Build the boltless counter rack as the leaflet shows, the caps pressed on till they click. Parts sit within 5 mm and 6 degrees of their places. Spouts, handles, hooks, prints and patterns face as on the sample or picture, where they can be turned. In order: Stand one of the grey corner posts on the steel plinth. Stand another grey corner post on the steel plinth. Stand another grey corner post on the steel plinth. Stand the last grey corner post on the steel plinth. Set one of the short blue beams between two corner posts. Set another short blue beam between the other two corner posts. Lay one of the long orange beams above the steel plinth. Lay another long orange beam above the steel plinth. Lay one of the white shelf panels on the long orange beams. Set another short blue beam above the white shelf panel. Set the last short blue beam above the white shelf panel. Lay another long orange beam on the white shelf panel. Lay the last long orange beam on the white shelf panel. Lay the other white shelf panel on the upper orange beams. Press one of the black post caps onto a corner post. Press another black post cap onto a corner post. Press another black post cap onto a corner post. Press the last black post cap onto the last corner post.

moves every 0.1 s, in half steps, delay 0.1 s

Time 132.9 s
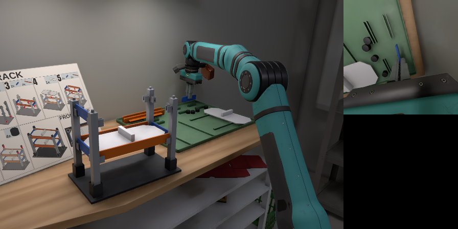C519 R526598597497600504437495577003

R472414354499468499500
R472418340499458499500
R472426335499448499500
R472432332499442499500
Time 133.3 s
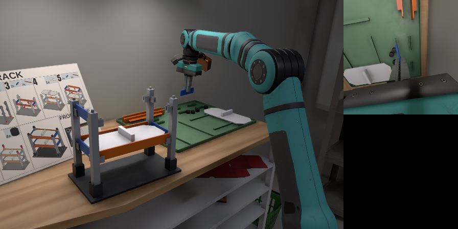C519 R522585574497600503422496563003

R474434330499438499500
R475436329499436499500
R475440329500436497500
R475442329500436497500
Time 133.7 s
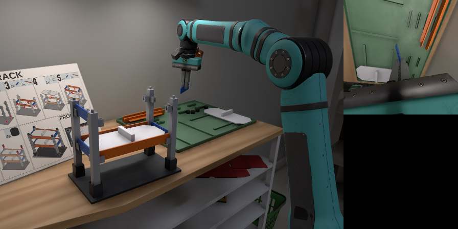C519 R517575547497600502405497532003

R474442328499436499500
R474444328499434499500
R474444328499434499500
R472446326499436499500
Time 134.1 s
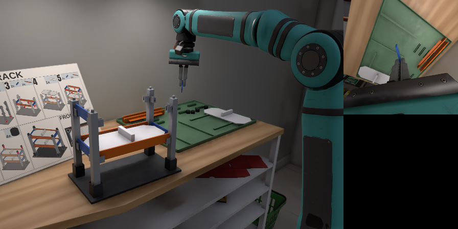C519 R513567519498600502400499496003

R474448325497436497500
R472450326497438497500
R472452326499444499500
R472454326497452500500
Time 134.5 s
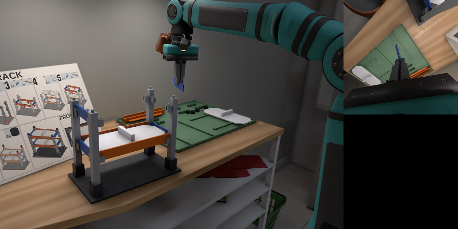C519 R509559492500600501408500462003

R472460332497464500500
R472470343497474500500
R474488373499484501500
R480502407
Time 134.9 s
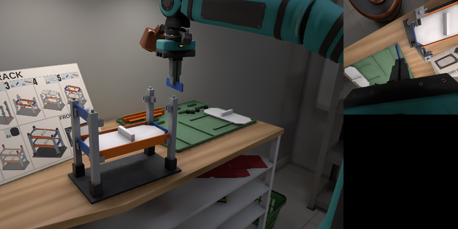C519 R504554466500600501416501446003

R486510444
R491510472
hold
hold
